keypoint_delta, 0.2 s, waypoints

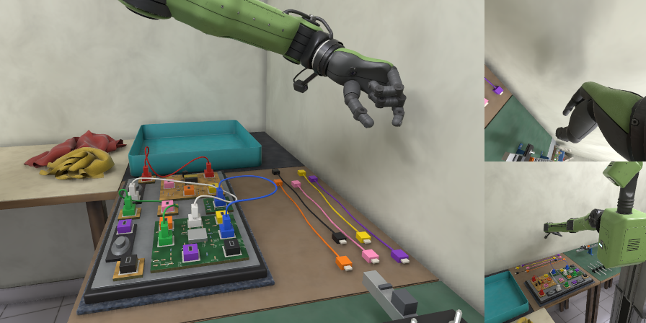R 219 103 502, 1 59 -81, 100 -4 -1, 16, tips 15 25 125, 15 68 126, 6 43 74, -10 40 66. Base. Camera 359, 0 32 95, 100 1 0

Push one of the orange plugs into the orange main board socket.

R500526500496501500505501500t501500500i499501500m500500499r500501499 B500500500
